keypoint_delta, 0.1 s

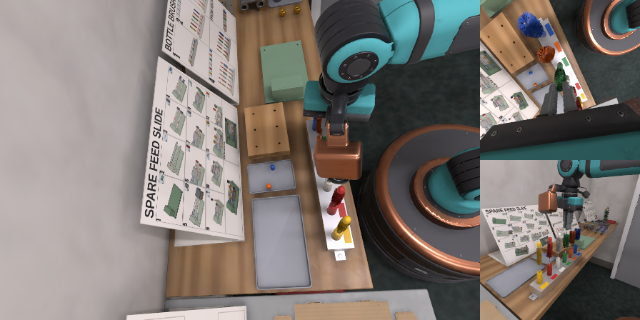R 96 508 302, 0 100 0, 97 0 -22, 12. Camera 731, -16 89 44, 98 18 0

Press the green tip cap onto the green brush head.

R504507498508499501485499506
